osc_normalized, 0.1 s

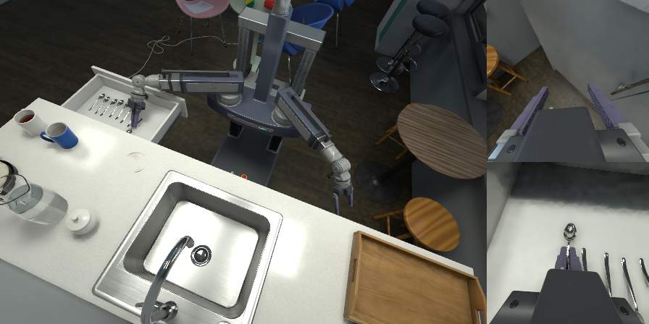R 410 -587 18, 63 0 -78, 0 -100 0, 5. L 418 609 21, 41 49 -77, 77 -64 0, 80. Camera 962 173 1043, -49 -10 -86, -36 93 10

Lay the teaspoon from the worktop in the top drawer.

[0.000, 0.000, 0.000, 0.000, 0.000, 0.000, 0.45, 0.000, 0.000, 0.000, 0.000, 0.000, 0.000, -1.00]
